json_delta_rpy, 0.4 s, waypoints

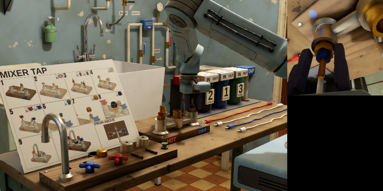R 547 -64 67, 0 0 -100, 39 92 0, 35. Base. Camera -324 1041 399, 69 -69 -20, -71 -71 0

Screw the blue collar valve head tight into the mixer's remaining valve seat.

{"arm": {"position": {"x": -12.1, "y": 1.1, "z": -0.4}, "rotation": {"roll": 0.0, "pitch": 0.0, "yaw": 42.1}}, "base": {"forward": -0.1, "left": 0.2, "turn_left": 0.0}}
